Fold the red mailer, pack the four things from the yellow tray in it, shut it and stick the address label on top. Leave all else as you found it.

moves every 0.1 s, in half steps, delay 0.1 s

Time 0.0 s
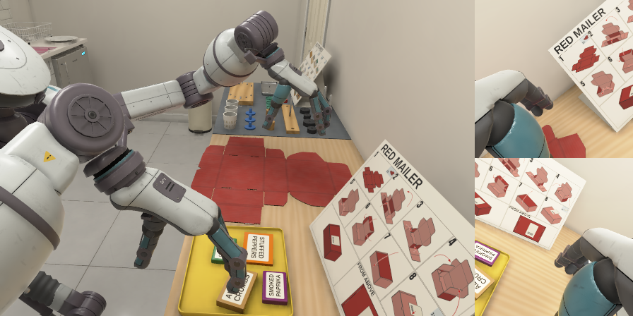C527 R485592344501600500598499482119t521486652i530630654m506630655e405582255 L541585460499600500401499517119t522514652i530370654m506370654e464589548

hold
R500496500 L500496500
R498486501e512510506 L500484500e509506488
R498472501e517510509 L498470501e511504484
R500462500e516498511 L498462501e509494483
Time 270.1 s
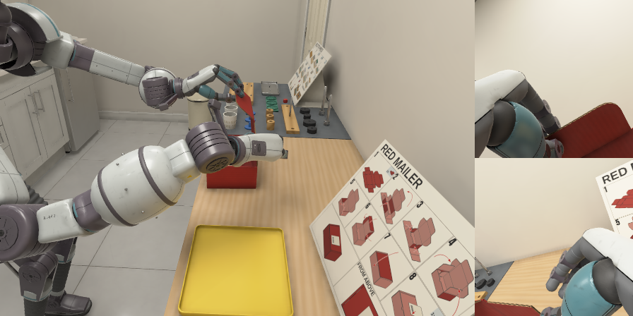C527 R520599457504550586600500496024t521536653i530580654m506580655e389622393 L502582509590543504457590498000t521451652i530433656m505432655e413602617

L500560500503498445500e472548493
L503558500501498446500e481542485
L506554501502500450500e490534480
L507540500502500470500t501490496i500509496m500505498
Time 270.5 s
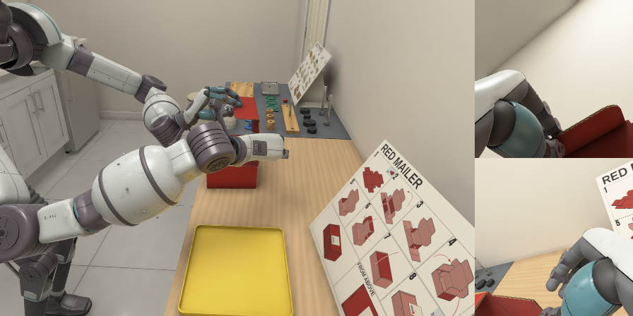C527 R520599457504550586600500496024t521536653i530580654m506580655e390622393 L502592509600504504496600499000t521453653i530434656m506433655e408612616

L507518500501500489500
L503506500
hold
hold
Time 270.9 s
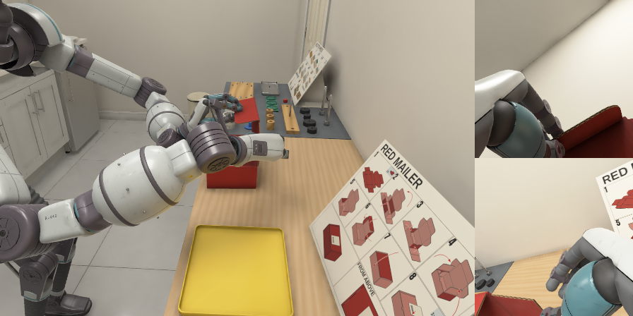C527 R520599457504550586600500496024t521536653i530580654m506580655e390622393 L502594509600494504506600500000t521453653i530434655m505433655e407615614

hold
Lm501504498
Lt501495499i499504499m500502499
Lt500501500i500500499m499500500
Li500499500m500499500
Lt500501500
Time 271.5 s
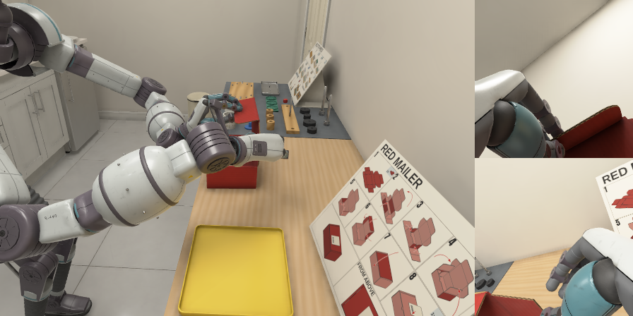C527 R520599457504550586600500496024t521536653i530580654m506580655e390622393 L502594509600494504506600500001t521454653i530433655m505433655e407615614

Lt500501500i500499500m501499500
Lt500502500m500499500
Lt500506500i500495499m500495499
Lt500509500i500488500m500492498
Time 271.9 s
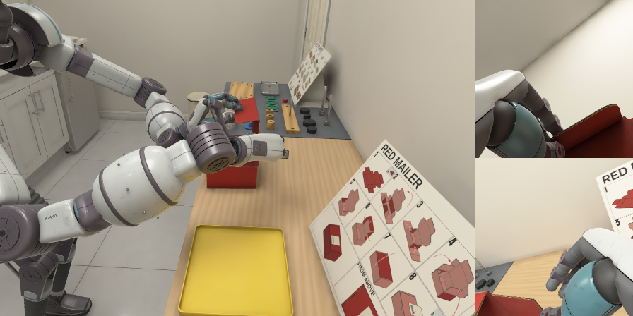C527 R521599457504550586600500496024t521536653i530580654m506580655e390622393 L502594509600494504506600500005t521456653i530430656m505430656e407615614

Lt500510501i499488498m501490498
Li499489498m501489499
Lt500503500i499497499m501492499
Lt501499500
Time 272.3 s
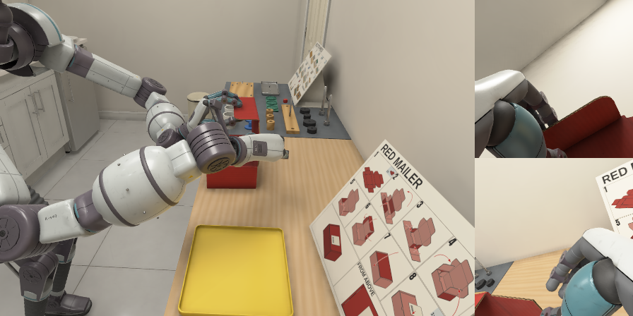C527 R521599457504550586600500496024t521536653i530580654m506580655e390622393 L502594509600495504505600500029t521465653i530416654m506416654e407615614

Li500504501m500500499
Li500505500m500504500
Li501506500m500505501
Lm500505501
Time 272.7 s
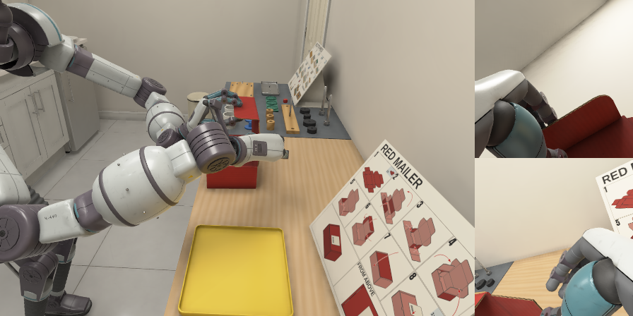C527 R520599457504550586600500496024t521536653i530580654m506580655e390622393 L502594509600494504506600500028t522464653i530417655m506415653e407615614

Li500505500m499504501
L492502499501500504500i500505499m499504500
L462498499499500516500
L439492506498496527500e479506526
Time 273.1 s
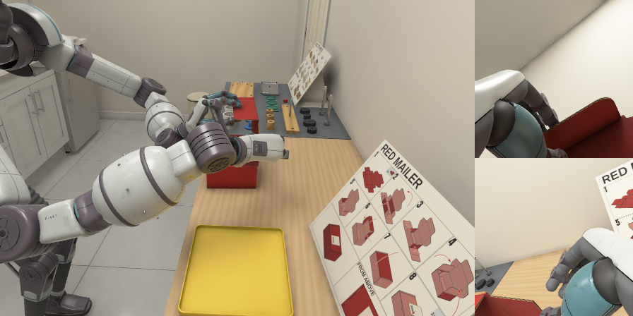C527 R521599457504550586600500496024t521536653i530580654m506580655e390622393 L501595509600497504503600500024t522464653i530420655m505420655e407615614

L440486531494486535500e480504523
L454482558492474539500e483506518
L467482578490466543500i499501500m501500500e490506510
L475482589488462544500i499500500m501499500e498502501
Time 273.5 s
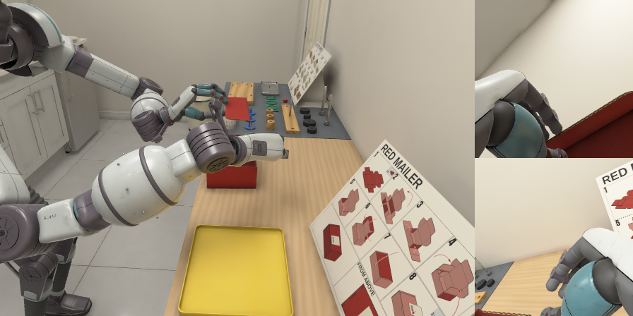C527 R520599457504550586600500496024t521536653i530580654m506580655e390622393 L489593518596524516476597494022t522464653i530422654m505421655e402616619

L481480593488460544500i500498500e504498495
L485480589486466544500m500499500e495518486
L497484578476482541500i500498500e484528492
L508490567468498537500e479518511
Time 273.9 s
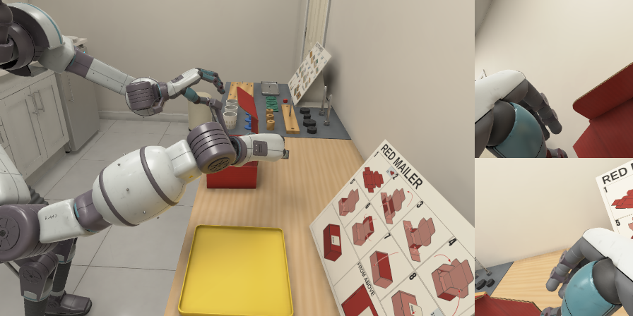C527 R521599457504550586600500496024t521536653i530580654m506580655e390622393 L484590538576556533450583475023t522464653i530421654m506420655e401617620

L521490560460510533500e473502531
L527494552453518531500e466498541
L529498551452522529500e462498546
L531500550451522528500e461498545
